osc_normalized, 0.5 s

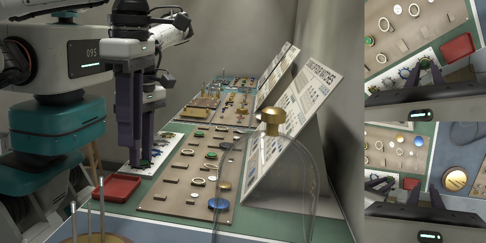R 419 -317 143, 0 0 -100, 8 -100 0, 29. L 358 -135 25, 0 0 -100, -27 -96 0, 33. Base. Camera 675 -837 332, -29 92 -27, 95 31 4

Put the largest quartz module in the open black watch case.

[0.000, 0.000, 0.000, 0.000, 0.000, 0.000, 0.55, -0.001, 0.000, 0.044, 0.000, 0.000, 0.000, 0.25, 0.000, 0.000, 0.000]
